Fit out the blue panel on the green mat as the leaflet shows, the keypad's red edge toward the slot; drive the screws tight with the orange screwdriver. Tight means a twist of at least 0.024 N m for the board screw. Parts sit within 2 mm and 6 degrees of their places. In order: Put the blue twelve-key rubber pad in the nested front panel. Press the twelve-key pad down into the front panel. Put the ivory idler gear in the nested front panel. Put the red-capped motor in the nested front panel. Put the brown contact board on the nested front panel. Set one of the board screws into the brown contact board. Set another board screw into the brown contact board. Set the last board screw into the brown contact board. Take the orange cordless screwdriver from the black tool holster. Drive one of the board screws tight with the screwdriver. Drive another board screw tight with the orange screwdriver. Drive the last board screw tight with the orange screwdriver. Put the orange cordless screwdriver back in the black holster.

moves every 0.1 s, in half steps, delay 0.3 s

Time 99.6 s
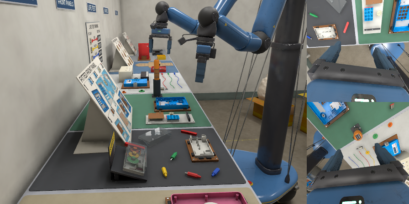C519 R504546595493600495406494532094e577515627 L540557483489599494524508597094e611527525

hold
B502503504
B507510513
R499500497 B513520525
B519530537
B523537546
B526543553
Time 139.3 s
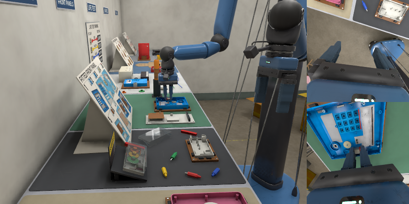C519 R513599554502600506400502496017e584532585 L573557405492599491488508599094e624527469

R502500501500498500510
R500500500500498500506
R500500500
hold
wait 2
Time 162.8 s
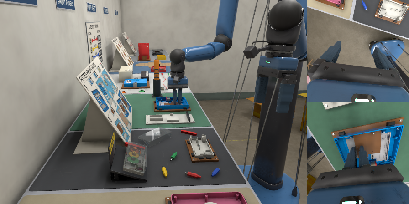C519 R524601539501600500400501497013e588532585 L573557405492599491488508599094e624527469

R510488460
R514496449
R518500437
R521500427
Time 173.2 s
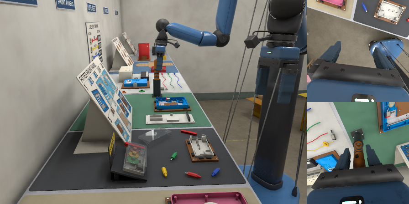C519 R502567588491600501489500401047e586526590 L573551405492599491488508599094e624521469

R497500501
hold
R500500500500500500460
R500500500500500500460
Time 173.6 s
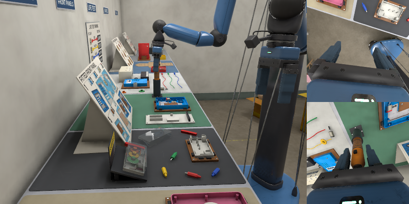C519 R498569589490600501489500401047e582526590 L573551405492599491488508599094e624521469

R500500500500500500460
R500498500500500500460
hold
hold
hold
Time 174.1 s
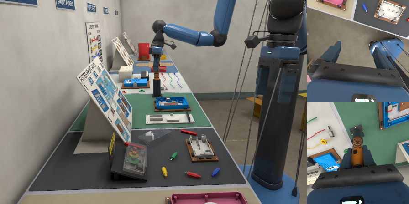C519 R498569589490600501489500401030e582525590 L573551405492599491488508599094e624521469

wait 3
R500484500
R500468500
R504456500500500504500
R512448499501500510500
R522436498501500514500
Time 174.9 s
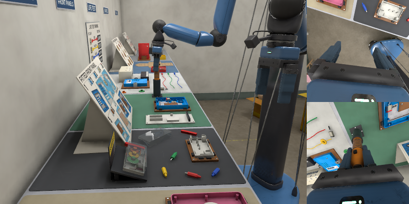C519 R498568589491600501489500401029e582525590 L573551405492599491488508599094e624521469

R527426496503500520500
R527426496503500520500
R525432495501500519500
R521450486501500514500
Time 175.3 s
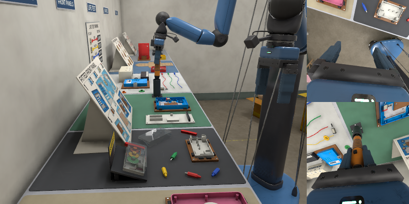C519 R500556588484599501489499401029e585526590 L573551405492599491488508599094e624521469

R517470473501500507500
R513496455500500500500
R509516441499500493500
R508528427499500488500
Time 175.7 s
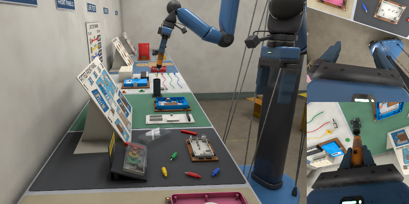C519 R506542587470595503489500401029e592526590 L573551405492599491488508599094e624521469

R508532413498500487500
R511534408496500486500
R512534411497500485500
R511532413499500486500
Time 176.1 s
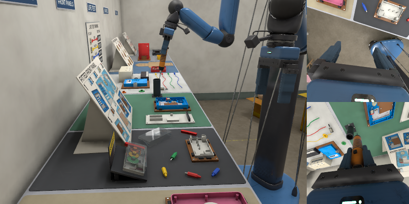C519 R508545574474596503489500401029e592526589 L573551405492599491488509599094e624521469

R509532416498500487500
R509534430497498489500
R505534448498498492500
R502532471497500496500
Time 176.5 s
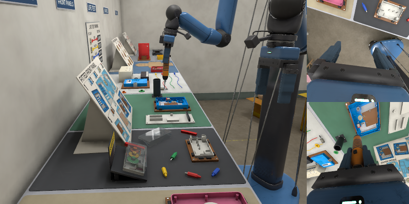C519 R510552554484599503489501401029e586526585 L573551405492599491488509599094e624521469

R500528491
R502516501
hold
hold
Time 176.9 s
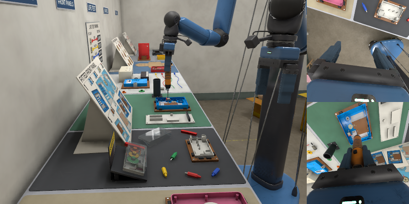C519 R511560543490600501489500401029e582525582 L573551405492599491488508599094e624521469

hold
hold
R501502498
R501504498
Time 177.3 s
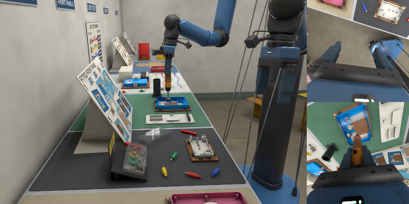C519 R512563543490600501489500401029e583525583 L573551405492599491488508599094e624521469

R503504499
R502504501
hold
R500500500
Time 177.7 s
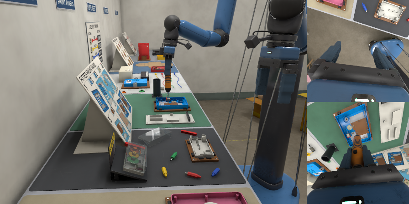C519 R512564542490600501489500401029e583525583 L573551405492599491488508599094e624521469

R500502500
hold
R500502500
R500502500
